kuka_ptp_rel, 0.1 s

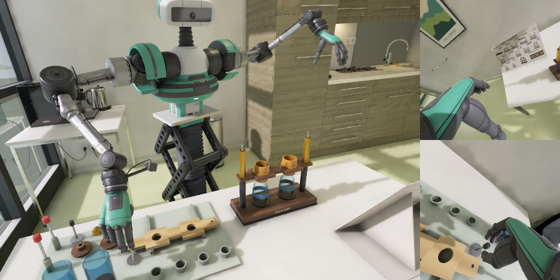R joints 43 90 -76 104 35 -35 75, 413 -491 823, -1 0 -100, 91 -42 -1, 25, tips 15 26 125, 24 66 126, 6 67 125, -10 40 66, -21 39 59. L joints 88 98 -56 103 93 -81 6, 410 489 1205, 0 0 -100, -100 1 0, 96, tips 15 12 123, 21 -106 124, 4 -106 125, -13 -107 122, -28 -104 102. Torso joints 308. Base. Camera 952 -597 1309, -74 55 -38, 62 79 -5

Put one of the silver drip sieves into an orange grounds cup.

R: PTP_REL {A1 0.01, A2 -0.03, A3 -0.01, A4 -0.05, A5 0.03, A6 0.02, A7 -0.04}
R: GRIP(24.9)
